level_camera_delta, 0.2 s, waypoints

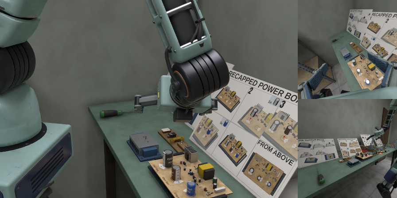R 56 267 673, -8 54 84, 100 6 6, 138. Base. Camera 522, 0 34 94, 100 -1 0

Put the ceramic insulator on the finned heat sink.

R500500520491488499460
